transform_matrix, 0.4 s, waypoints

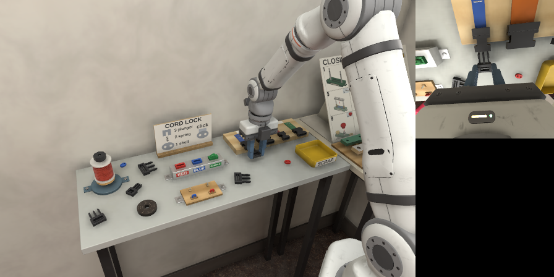R 450 -312 36, -1 1 -100, -61 -80 0, 30. Camera 187 435 610, 43 -71 -55, -86 -51 -1
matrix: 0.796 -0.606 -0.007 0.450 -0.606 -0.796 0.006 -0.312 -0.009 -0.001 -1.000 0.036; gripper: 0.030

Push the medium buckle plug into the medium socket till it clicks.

matrix: 0.796 -0.606 -0.006 0.469 -0.606 -0.796 0.006 -0.326 -0.008 -0.001 -1.000 0.036; gripper: 0.000
